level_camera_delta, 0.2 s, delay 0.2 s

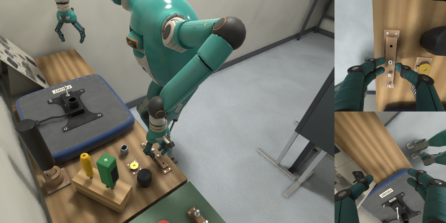R -460 534 1090, 0 100 1, 100 0 2, 75, tips 0 -47 145, 12 46 147, -12 46 146. L -11 719 538, -1 100 0, -80 -1 -59, 21, tips 0 19 145, 12 -19 147, -12 -20 146. Base. Camera 1523, 3 68 73, 100 -4 0

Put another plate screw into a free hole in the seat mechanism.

R500500500500500500501t500499500i500500500m500501500 L500507500500500500486t500492500i500508500m500506500
